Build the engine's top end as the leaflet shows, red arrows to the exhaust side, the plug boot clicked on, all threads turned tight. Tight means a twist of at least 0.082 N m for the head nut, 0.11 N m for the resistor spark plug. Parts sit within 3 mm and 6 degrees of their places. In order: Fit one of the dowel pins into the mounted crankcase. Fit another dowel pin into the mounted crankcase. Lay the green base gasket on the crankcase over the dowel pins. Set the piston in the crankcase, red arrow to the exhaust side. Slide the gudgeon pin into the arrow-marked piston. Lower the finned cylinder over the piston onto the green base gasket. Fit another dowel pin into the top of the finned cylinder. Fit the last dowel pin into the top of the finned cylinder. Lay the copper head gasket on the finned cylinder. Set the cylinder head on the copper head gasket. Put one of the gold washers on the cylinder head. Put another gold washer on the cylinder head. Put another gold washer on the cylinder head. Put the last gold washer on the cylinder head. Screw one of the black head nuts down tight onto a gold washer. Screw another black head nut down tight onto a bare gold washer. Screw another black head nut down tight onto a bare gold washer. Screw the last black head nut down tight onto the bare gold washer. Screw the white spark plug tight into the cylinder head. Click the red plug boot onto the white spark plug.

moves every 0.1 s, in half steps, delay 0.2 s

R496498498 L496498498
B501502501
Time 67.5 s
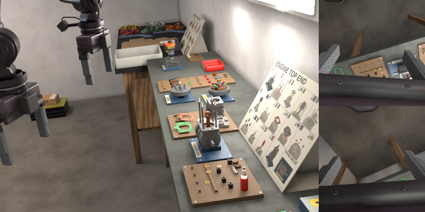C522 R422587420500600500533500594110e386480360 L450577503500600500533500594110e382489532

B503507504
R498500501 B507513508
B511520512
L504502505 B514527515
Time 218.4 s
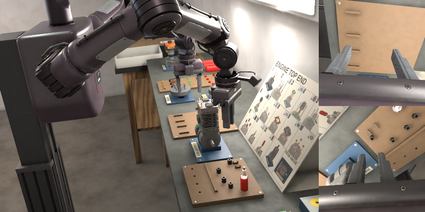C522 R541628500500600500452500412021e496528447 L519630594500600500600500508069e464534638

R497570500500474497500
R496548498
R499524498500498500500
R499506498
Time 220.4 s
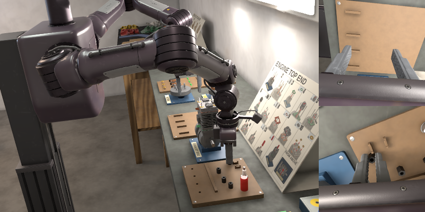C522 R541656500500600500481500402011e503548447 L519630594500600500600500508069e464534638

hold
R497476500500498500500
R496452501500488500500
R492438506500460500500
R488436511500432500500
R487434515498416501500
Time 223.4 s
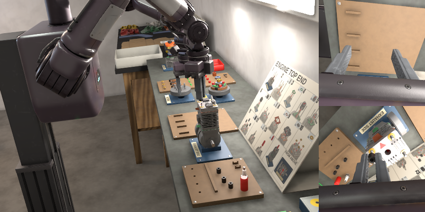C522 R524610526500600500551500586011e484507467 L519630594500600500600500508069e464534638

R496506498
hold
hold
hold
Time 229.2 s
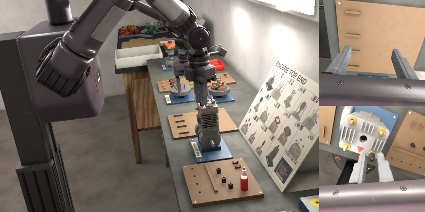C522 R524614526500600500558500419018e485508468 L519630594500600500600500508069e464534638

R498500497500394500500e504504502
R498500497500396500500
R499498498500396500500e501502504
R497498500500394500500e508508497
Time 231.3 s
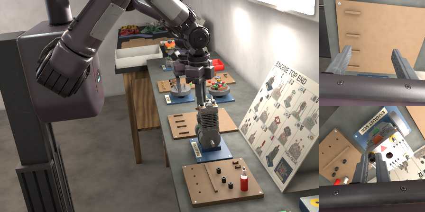C522 R524614526500600500551500586012e484507469 L519630594500600500600500508069e464534638

R499498498502546499500
R499498498502584499500
R499498498502602499500
R499498498502606499500
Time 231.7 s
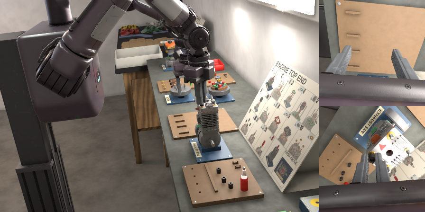C522 R524614526500600500570500571011e485508468 L519630594500600500600500508069e464534638

R499498498502604499500
R499498498502604499500
R499498498502604499500
R499498498502606499500
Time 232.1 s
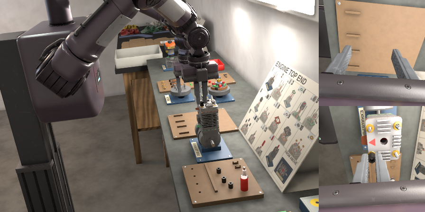C522 R524614526500600500600500500011e489513464 L519630594500600500600500508069e464534638

R499498498502606499500
R499498498502604499500e514522492
R499498498502604499500
R499498498502606499500
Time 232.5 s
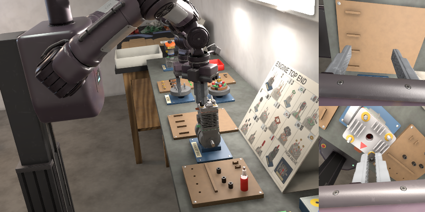C522 R524614526500600500569500428011e494519461 L519630594500600500600500508069e464534638

R499498498500606500500
R499498498500604500500e504504502
R499498498502604499500e500498503
R499498498499606498500e498496504
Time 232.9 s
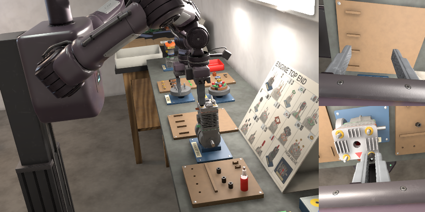C522 R524614526500600500495500400011e497524459 L519630594500600500600500508069e464534638

R499498498500606500500e501502504
R499498498502604499500e498496504
R499498498502604499500
R499498498500606500500e501500504
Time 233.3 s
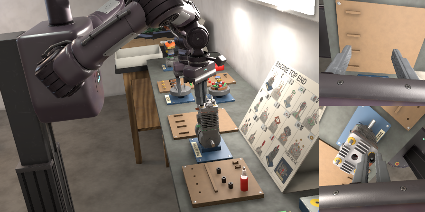C522 R524614526500600500425500434011e496524459 L519630594500600500600500508069e464534638

R499498498500606500500e499498506
R499498498500604500500e500498503
R498498497500604500500e501500502
R498498497500604500500e500498503
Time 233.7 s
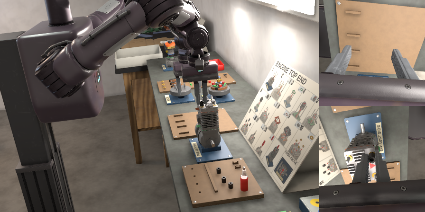C522 R524614526500600500400500509011e496524459 L519630594500600500600500508069e464534638

R499498498500606500500e501500504
R499498498500598500510
R499498498500560500507
R499498498500520500500
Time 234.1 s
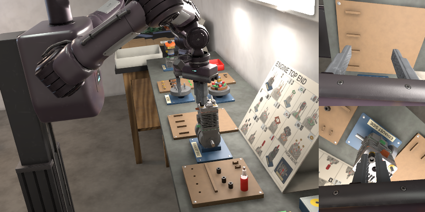C522 R524614526500600500437500577011e496523459 L519630594500600500600500508069e464534638

hold
R496498498500500500500
R495498496
hold
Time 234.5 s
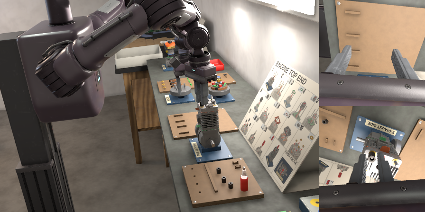C522 R524614526500600500451500587018e497525459 L519630594500600500600500508069e464534638

hold
hold
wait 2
R499500498500454500500
R498500497500410500500e488480511
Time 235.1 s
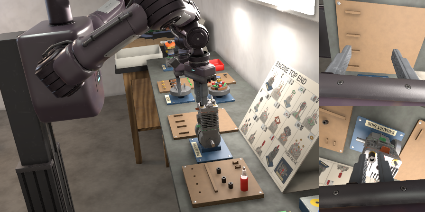C522 R524614526500600500451500587018e497525458 L519630594500600500600500508069e464534638

R496498498500396500500
R496498498500396500500
R499498498502396499500e487476512
R499500498502394499500
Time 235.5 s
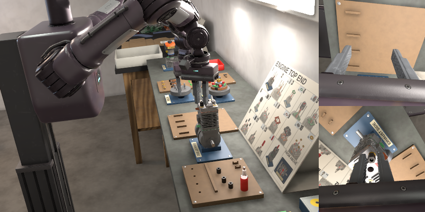C522 R524614526500600500409500541018e495522460 L519630594500600500600500508069e464534638

R498498497500394500500
R498498497500396500500e483478518
R499498498500396500500
R498498497499394498500
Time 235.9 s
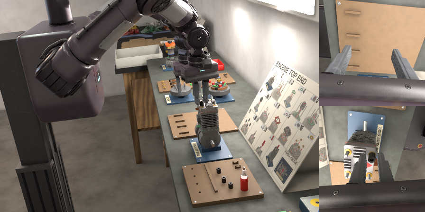C522 R524614526500600500407500463018e492516462 L519630594500600500600500508069e464534638

R498500497502394499500e482478519
R498500497500396500500
R498498497500396500500
R497498500500394500500e496494511
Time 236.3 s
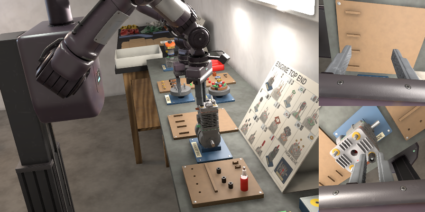C522 R524614526500600500463500407018e487511465 L519630594500600500600500508069e464534638

R499498498500394500500e502502503
R499500498500396500500e504502502
R498500497500396500500e503502500
R498500497500394500500e503504500
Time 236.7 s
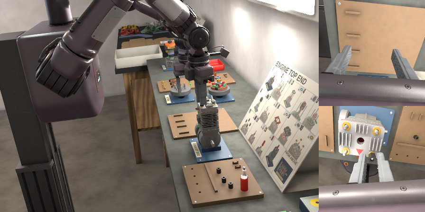C522 R524614526500600500541500409018e485508468 L519630594500600500600500508069e464534638

R498498497500394500500
R499498498500396500500e501500504
R497498500500396500500e509508498
R499500498500396500500
